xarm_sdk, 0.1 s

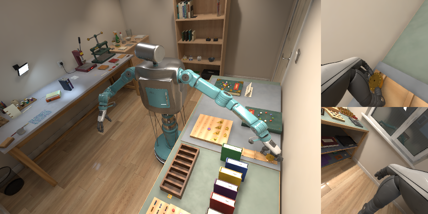R 465 -326 128, 0 0 -100, 100 0 0, 96, tips 15 -12 123, 21 106 124, 4 106 125. L 359 826 20, 1 3 -100, -40 -92 -4, 24, tips 16 -19 107, 17 -74 108, 6 -44 65. Base. Camera 1102 554 1014, -67 -38 -63, -37 92 -15
right.set_servo_cartesian([464.5, -325.7, 128.3, 180.0, 0.0, 90.0])
right.set_gripper_position(850)
right.move_thumb(15.0, -12.0, 123.1)
right.move_index(21.2, 105.6, 124.3)
right.move_middle(4.0, 106.3, 125.3)
left.set_servo_cartesian([359.3, 826.4, 20.0, -177.9, 0.1, -23.4])
left.set_gripper_position(215)
left.move_thumb(16.1, -19.4, 106.7)
left.move_index(16.8, -73.9, 107.6)
left.move_middle(6.1, -43.5, 64.9)
base.move(0.0, 0.0, 0.0)

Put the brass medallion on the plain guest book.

right.set_servo_cartesian([464.3, -326.0, 128.5, 180.0, 0.0, 90.0])
left.set_servo_cartesian([359.2, 826.4, 33.7, -177.9, 0.0, -23.4])
left.set_gripper_position(83)
left.move_thumb(16.4, -25.0, 105.5)
left.move_index(17.6, -68.0, 106.1)
left.move_middle(6.0, -43.5, 63.2)
base.move(-0.1, 0.1, 0.0)
